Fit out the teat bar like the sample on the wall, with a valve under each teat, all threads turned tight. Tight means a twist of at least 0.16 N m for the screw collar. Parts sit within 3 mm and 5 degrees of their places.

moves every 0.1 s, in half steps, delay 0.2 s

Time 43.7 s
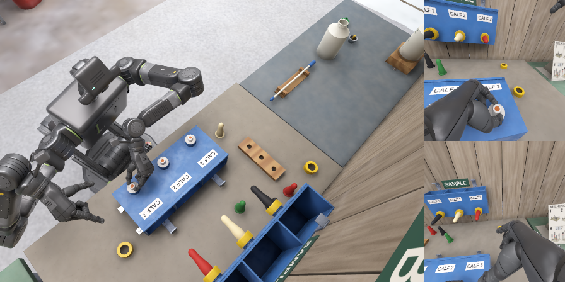C564 R422704299559577526541500409072t515488623i515606624m506544575r490540567l479539560e347732284 L434756328458574448422500562013t516473624i515436626m506455563r490457555l478458550e486727429

L540456551500492500500t500513500i500487499m500501503
L557454568500488500500t500510500m500502507r500502507l501502506e517476578
L568458580501486498500m500501507r500500504l501501503
L572464584501484498500m500500506r500500504l501502503
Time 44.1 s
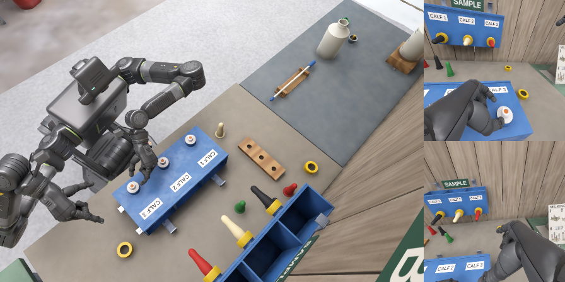C564 R422704299559576527541500409072t515488623i515606624m506544575r490540567l479539560e347732284 L440750335460574446419500559026t516482624i515425626m506456565r490459559l478459553e488724436

L574470586501482498500m500499504l501501503
L575476587503480500500m500499503r500500502
L575480587503478500500r500500502l500500502
L575486587503478500500e497506595
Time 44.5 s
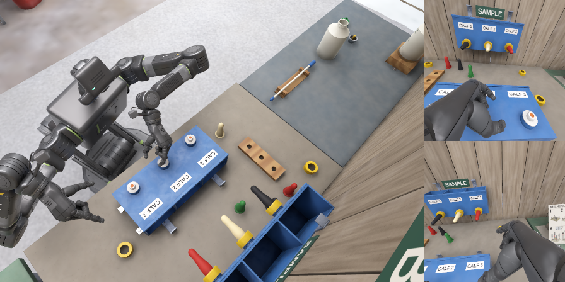C564 R422704299559576526541500409072t515488623i515606624m506544575r490540567l479539560e347732284 L455744352467575442413500549031t515485624i515422625m506456573r490459564l479461558e491722455

L575490587501476498500r500501501l500500501e489508594
L575494587503476497500e486512592
L576500590504476498500r500501501e482518591
L577502588503476500500
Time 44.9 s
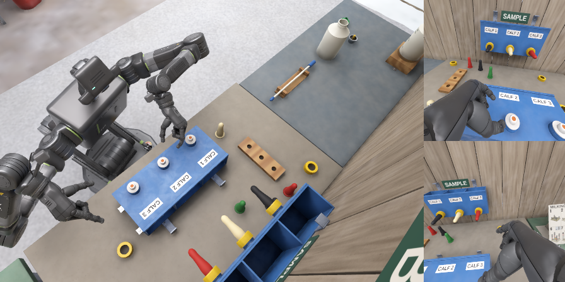C564 R422704299559576526541500409072t515488623i515606624m506544575r490540567l479539560e347732284 L471741369477575438406500534031t515485624i515422625m506456574r490459565l479461559e490723475

L577506588503476500500
L574512586503476500500
L575518584503476500500
L575524584501476498500
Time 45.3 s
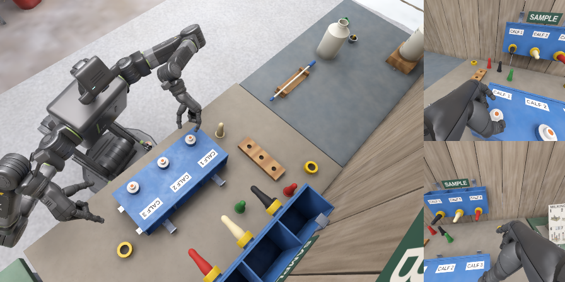C564 R422704299559577526541500409072t515488623i515606624m506544575r490540567l479539560e347732284 L487742386488577437402499519031t515485624i515422625m506456574r490460566l479461560e486728493

L574530583501476498500
L571540580503478500500
L568552578503478500500
L561564569503480500500
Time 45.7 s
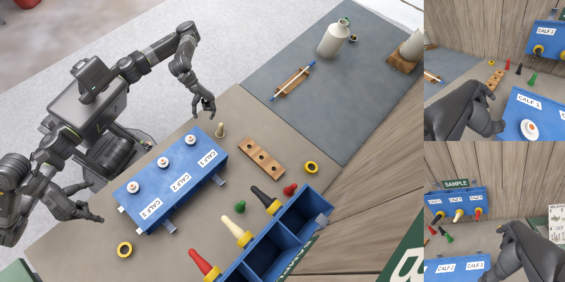C564 R422704299559577526541500409072t515488623i515606624m506544575r490540567l479539560e347732284 L502748403498577437400499502031t515485624i515422625m506456574r490460566l479461560e480736507

L554574560501482498500
L540584545501486498500
L525584532501488498500
L512568516503492500500
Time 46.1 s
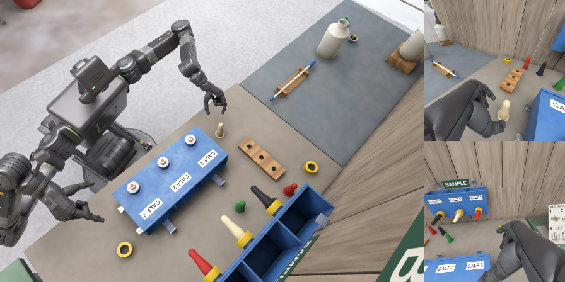C564 R422704299559577526541500409072t515488623i515606624m506544575r490540567l479539560e347732284 L514762416506578438401500489031t515485624i515422625m506456574r490460566l479461560e472743518

L505546507500494500500
L500522503
hold
hold
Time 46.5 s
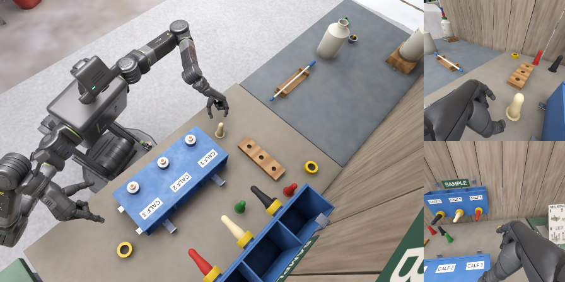C564 R423704299559577526541500409072t515488623i515606624m506544575r490540567l479539560e347732284 L517774419510579439401500484031t515485624i515422625m506456574r490460566l479461560e469747521

hold
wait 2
L498498499
hold
hold
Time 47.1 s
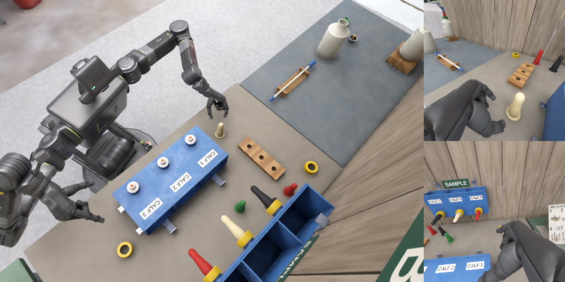C564 R423704299559577526541500409072t515488623i515606624m506544575r490540567l479539560e347732284 L517775419510579439401500484031t515485624i515422625m506456574r490460566l479461560e469748521

L500498500
hold
hold
L501502480e517490483
L507508458
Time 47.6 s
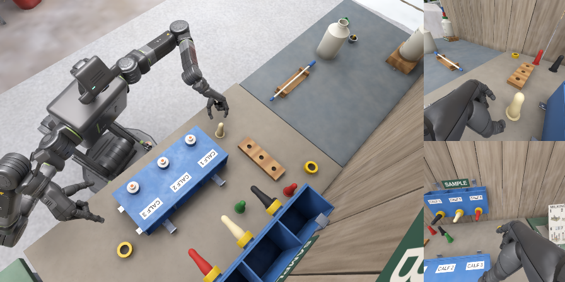C564 R423704299559577526541500409072t515488623i515606624m506544575r490540567l479539560e347732284 L517775419510579439401500484031t515485624i515422625m506456574r490460566l479461560e469748521

L509514441501500498500
L509520441503500500500
L507520453
L504518469
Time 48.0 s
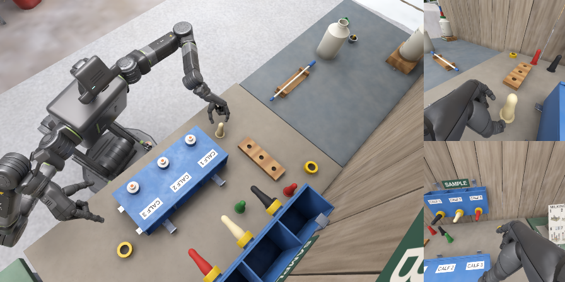C564 R423704299559577526541500409072t515488623i515606624m506544575r490540567l479539560e347732284 L519777412510579439401500484031t515485624i515422625m506456574r490460566l479461560e475746515

L502514483
L499510492
L500506497
hold
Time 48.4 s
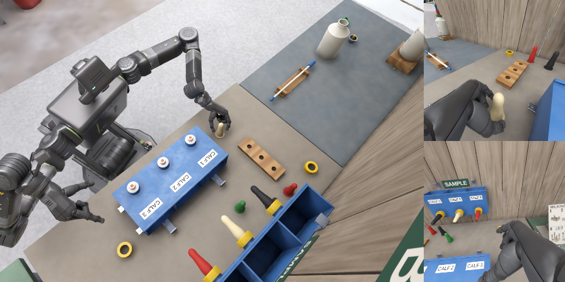C564 R423704299559577526541500409072t515488623i515606624m506544575r490540567l479539560e347732284 L520781405510579440401500484031t515485624i515422625m506456574r490460566l479461560e480747508

hold
hold
L497500503t500495500i500505500
L496502505
hold
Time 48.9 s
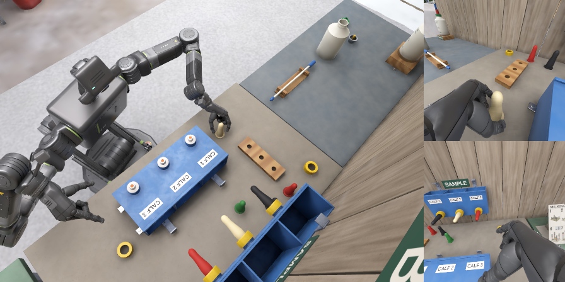C564 R422704299559577526541500409072t515488623i515606624m506544575r490540567l479539560e347732284 L520782404510579440401500484031t515485624i515422625m506456574r490460566l479461560e481747508

Lt500496500i500504500
Lt500496500i500504500
Li500504500
Lt499496500i499504500
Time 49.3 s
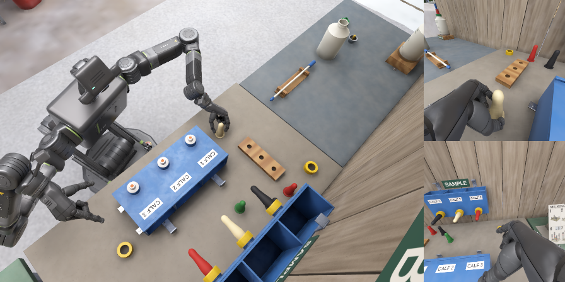C564 R422704299559577526541500409072t515488623i515606624m506544575r490540567l479539560e347732284 L520782404510579440401500484023t516480624i515428625m506456574r490460566l479461560e480747508

Lt499496500i499504500
Lt500496500i500504500
Lt500495500i500502500
Lt500497499i501504499r500500499
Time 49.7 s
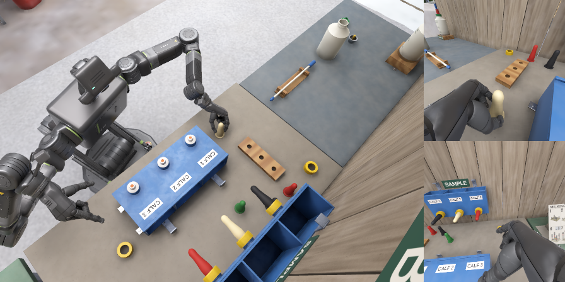C564 R423704299559577526541500409072t515488623i515606624m506544575r490540567l479539560e347732284 L520782404510579440401500484017t515476624i515432625m506456574r490460566l479461560e480747508

Lt500493498i501508498m500500497r500500497l500499498
Lt500493498i501509498l501500497
L497494500t501491498m500500497r500500497l501500497
L497472500500502500500m500500497r500500497l501500497
L496442499500504500500m500500497
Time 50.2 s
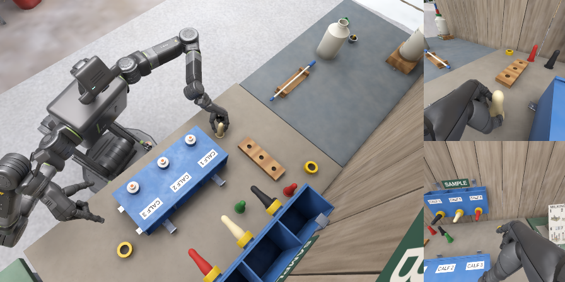C564 R423704299559577526541500409072t515488623i515606624m506544575r490540567l479539560e347732284 L520782404510579440401500484014t515474624i515434625m507456572r491460564l479461557e480747508

L490412496500506500500m500500497r500500497l500500498
L479392490498510499500m500500497r500500497l500500498
L468386482500514500500e506456484
L456390475500516500500m500500497r499499497l500499498e508452478
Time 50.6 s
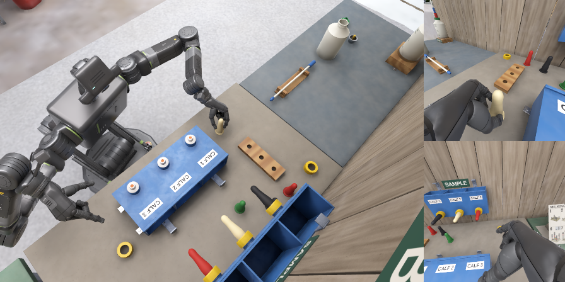C564 R423704299559577526541500409072t515488623i515606624m506544575r490540567l479539560e347732284 L518770404508579440401500487013t515473624i515434625m507456568r491460560l479461555e480745508

L441400464500518500500
L429412457500518500500i501508498m500500497
L417424449500520500500r500499499l500499499
L411440444500520500500
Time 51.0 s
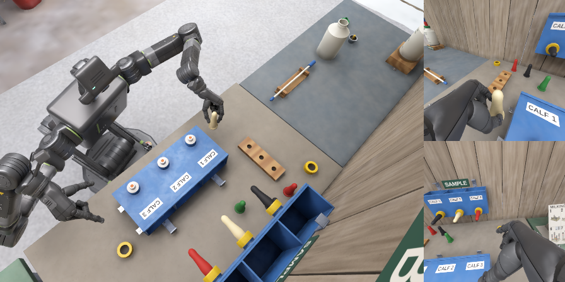C564 R422704299559577526541500409072t515488623i515606624m506544575r490540567l479539560e347732284 L509749398501579439400500498013t515473624i515434625m507456565r490459557l479460552e482736504

L405454441500520500500m500499499r500498499l500499499e516456439
L402466442500518500500e513454437
L398478440499518502500e511458433
L398492440499518502500e508460427
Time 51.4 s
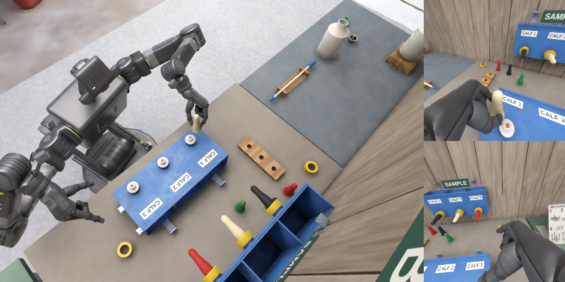C564 R423704299559577526541500409072t515488623i515606624m506544575r490540567l479539560e347732284 L491738386493580440401500511013t515473624i515435625m507455563r490458556l478459551e486727493

L402506442500516500500
L416516448498512499500
L439522463
L462524480499504502500
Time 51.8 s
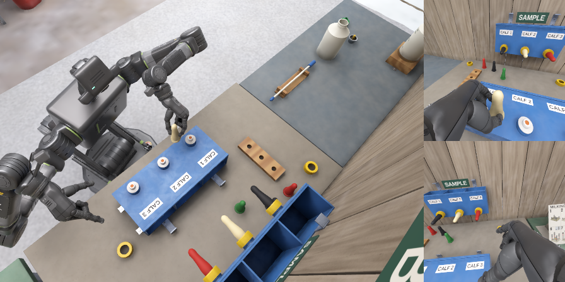C564 R422704299559577526541500409072t515488623i515606624m506544575r490540567l479539560e347732284 L471738374487580441403500522013t515473624i515435625m507455563r490458556l478459551e488719478

L481518494
L494510500500502500500
hold
hold
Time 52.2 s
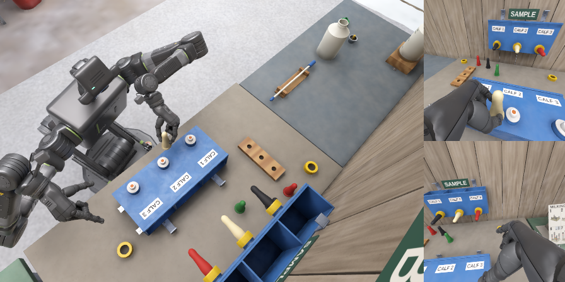C564 R422704299559577526541500409072t515488623i515606624m506544575r490540567l479539560e347732284 L464742369485579441403500525013t515473624i515435625m507455563r490458556l478459551e489717470

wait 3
L499498504
hold
hold
L500498503
hold
hold
L496500489
L491504474
L486506456
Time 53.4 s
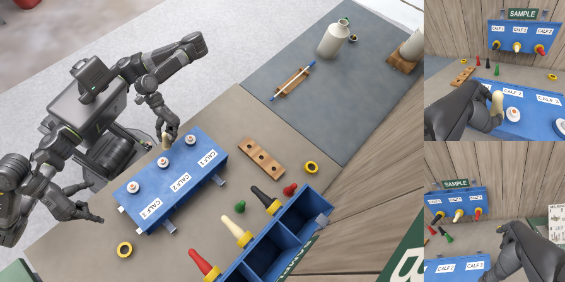C564 R422704299559577526541500409072t515488623i515606624m506544575r490540567l479539560e347732284 L464743369485579441403500525013t515472624i515435625m507455563r490458556l478459551e489718470

L485504447
L485502450
L490504460
L494506476
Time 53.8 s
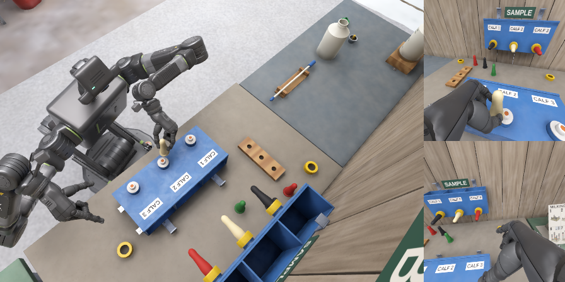C564 R422704299559577526541500409072t515488623i515606624m506544575r490540567l479539560e347732284 L462744361485579441403500525013t515472624i515435625m507455563r490458556l478459551e489716461

L496508489
L498508499e498498496
L499510502
L499514502
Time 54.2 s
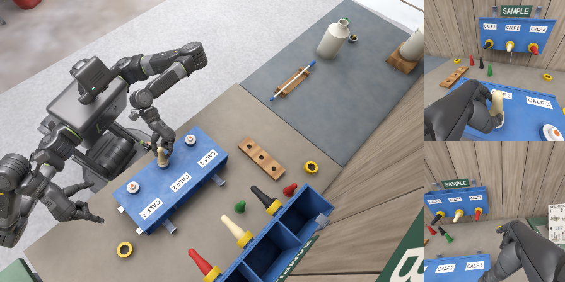C564 R422704299559577526541500409072t515488623i515606624m506544575r490540567l479539560e347732284 L461745355485579441403500525013t515472624i515435625m507455563r490458556l478459551e488716454

L499520502
L497522503
L499522504
L499520504
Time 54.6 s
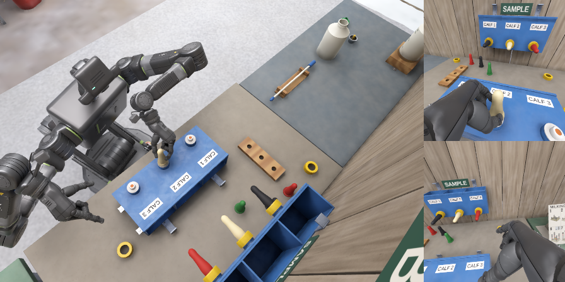C564 R422704299559577526541500409072t515488623i515606624m506544575r490540567l479539560e347732284 L460748354485579441403500525012t516472624i515435625m507455563r490458556l478459551e489717454

hold
hold
hold
hold
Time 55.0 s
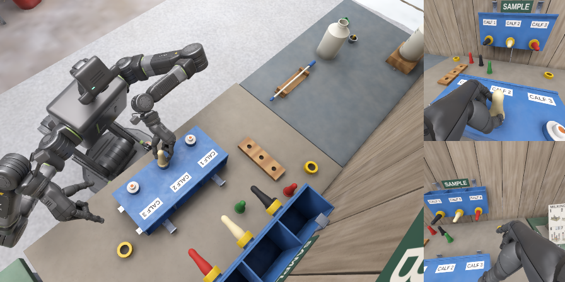C564 R423704299559577526541500409072t515488623i515606624m506544575r490540567l479539560e347732284 L460751355485579441403500525014t516474624i515434625m507455563r490458556l478459551e489718453

R506510490500502500500t500510502i500495502 Lt499496499i500504499
R515528473500504500500i500489502 L500498503t500499500i500501500
R527548454500508500500t500509501i500489501 Lt500501500i500499500
R533558444499510502500t500505500i500495500 L500494503t500501500i500499500
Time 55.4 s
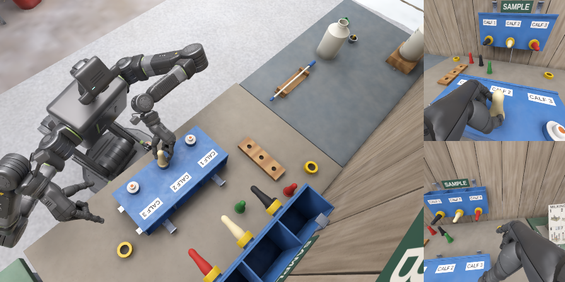C564 R423704298559576526541500409070t515489623i515605624m506544575r490540567l479539560e346732284 L460751355485579441403500525015t516474624i515433625m507455563r490458556l478459551e489718453

R538568435499514502500t500504500i500497500 L502490510t500502500i500498500
R539570431499516502500i500499500 L505482518t500503500i500497500
R539572431500518500500t500509501i500489501m500500499r500501499l500500499 L514470539t499508500i500491500m500501504r500500503l500501501
R541570432500520500500t500502500i500499500l501500500 L522460557t499508500m500501506r500501504l501502505
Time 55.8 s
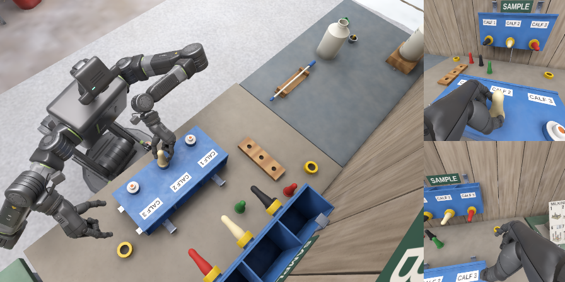C564 R429716287560577522535500406054t515499624i515594625m506544575r490540567l479539560e343738284 L461751355485579441403500525018t516476624i515431625m507455563r490458556l478459551e489718454

R541570432497522500500t500507500i500493500r500500499l500500499 L534456577498498499500m500500506r500503504l500501504
R541570432497522500500t501519499i501482499m500500497r500500497l500500498 L540456588497496500500m499500506r500502505l500501503
R541572432499522502500t500503500i500497500m500500501r500499500l501500500 L545458598499496502500i500499500m499500505r500501505l500500502
R541572432499522502500t500493499i500508499m500500501r500500501l500500501e518512495 L545460598499496502500m500501504e482518615
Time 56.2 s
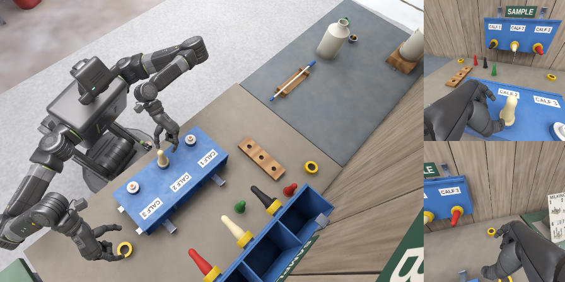C564 R438731272562577514522500403046t515505625i515589626m506544574r490540566l479539559e341743284 L465744365485579441403501525030t515484624i515423625m507456568r490459560l478460555e489718466

R541570432499522502500 L546462596499496502500r500500502l501500502e474520610
R539568431499522502500 L546464596497496500500r500500502
R539570431500520500500t500497500 L548466597497496500500m500500501l500500502
R540574429500520500500 L549468599497496500500l500500502
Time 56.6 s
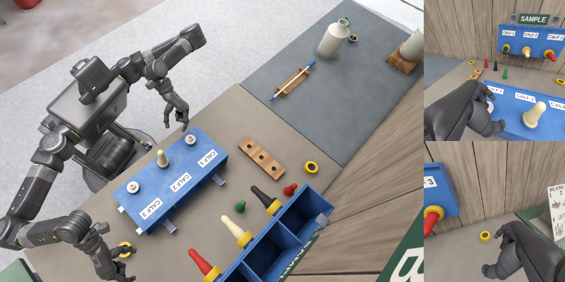C564 R446746257562578505508500400045t515506624i515589625m506544574r490540566l479539559e344746283 L474736384486578439402500522031t515485624i515422625m506457573r490460565l478460557e486722489

R542572430499520502500 L549466596499496502500
R541568432499518502500 L548468595499496502500
R537564437500514500500 L544472589499496502500
R533556441500512500500 L538476581
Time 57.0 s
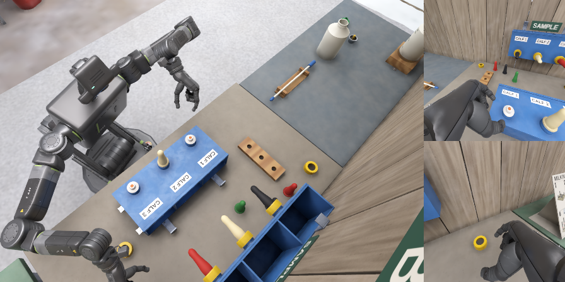C564 R455761243561579496494500400050t515502624i516591625m506544574r490540566l478539560e353750282 L484730403488577437402500519031t515485624i515422625m506457574r490460566l479461559e478729508

R525542456 L528480562
R516526472498506499500 L520486541500498500500
R506510487 L509492521
R503502497
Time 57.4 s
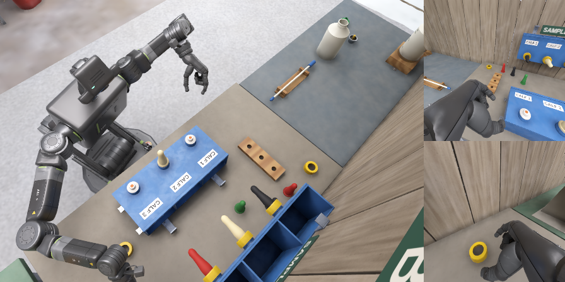C564 R462773231560579492486500401050t515502624i516591625m506544574r490540566l478539560e362754282 L492725419488576436402499517031t515485624i515422625m506457574r490460566l479461559e471735518

R500498500500500500500 L499498502
hold
R499496502
hold
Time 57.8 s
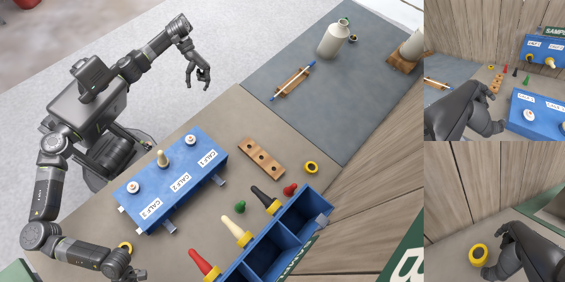C564 R463775229560579491485500401050t515502624i516591625m506544574r490540566l478539560e363755282 L493724421489576436401499517031t515485624i515422625m506457574r490460566l479461559e470736519

hold
R497494503 L497498500
hold
R497496503 L497498500
hold
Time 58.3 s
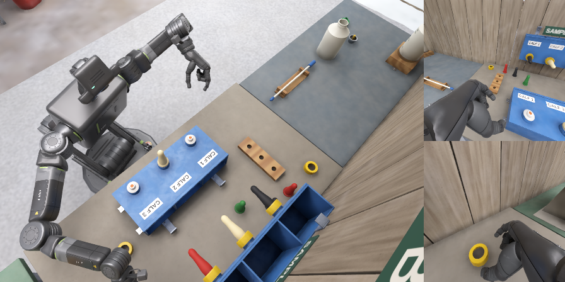C564 R463774229560579491485500401050t515502624i516591625m506544574r490540566l478539560e363754282 L493724421489576436401499516031t515485624i515422625m506457574r490460566l479461559e470736519

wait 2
R514512499
R531526495e531504501
R544540496 Le499500502
R545542494
